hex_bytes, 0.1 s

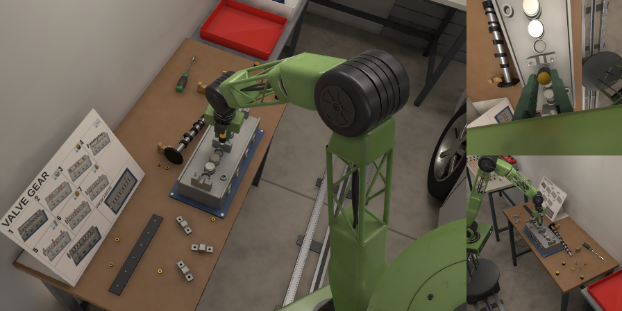R 76 1034 815, 4 99 14, 95 0 -32, 24. Base. Camera 1205, 9 81 58, 99 -11 0

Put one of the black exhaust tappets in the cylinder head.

7DD7F58757F5803827DEC800800800
